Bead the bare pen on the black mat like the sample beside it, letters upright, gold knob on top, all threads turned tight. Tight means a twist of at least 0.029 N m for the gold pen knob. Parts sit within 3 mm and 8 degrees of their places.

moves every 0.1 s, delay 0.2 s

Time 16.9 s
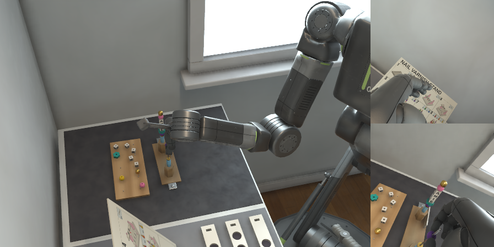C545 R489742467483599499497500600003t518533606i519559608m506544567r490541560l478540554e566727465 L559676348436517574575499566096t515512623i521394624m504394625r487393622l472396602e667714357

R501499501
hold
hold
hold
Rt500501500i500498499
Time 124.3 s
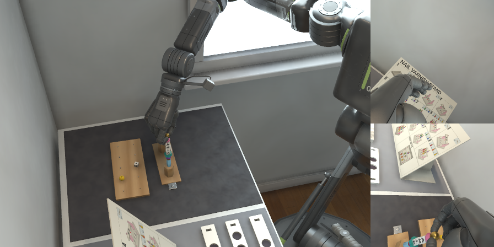C545 R488733467501600500449501414002t517534606i518557608m507545562r490543556l478541551e534656552 L559676349436517574576499566096t515512623i521394624m504394625r487393622l472396602e667713357

R501499501500536501500
R501498501500541501500
R500498501500546501500
R501499500500550500500e476510471
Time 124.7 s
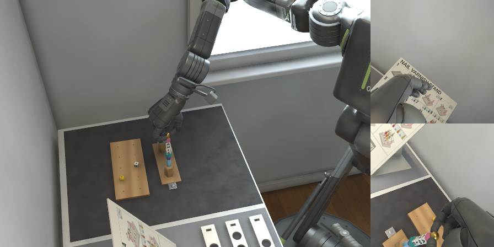C545 R488733468501600500416501445002t517534606i518557608m507545562r490543556l478541551e533656551 L559676349436517574575499566096t515512623i521394624m504394625r487393622l472396602e667713357

R502499500500553500500
R501498501501554501500
R502499501501555500500
R502499501501555500500
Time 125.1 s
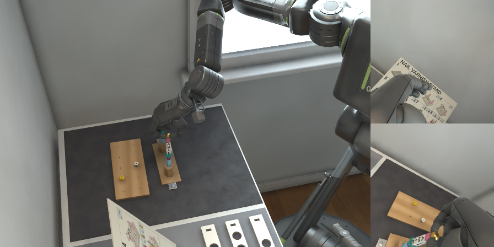C545 R488733467500600499401500511002t518534606i518557608m507545562r490543556l478541551e524660540 L559676349436517574575499566096t515512623i521394624m504394625r487393622l472396602e667714357

R503499501501555500500e484510460
R503498500501555500500
R502498500501551500500
R502499500500542500500
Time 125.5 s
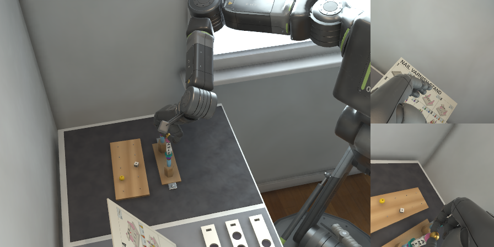C545 R489733467500600499437500578002t518534606i518557608m507545562r490543556l478541551e516665523 L559676348436517574575499566096t515512623i521394624m504394625r487393622l472396602e667714356

R502498500500529501500
R502499500500514501500
R501499501t501503499i501495498
Rt501501500i501497499m500500501
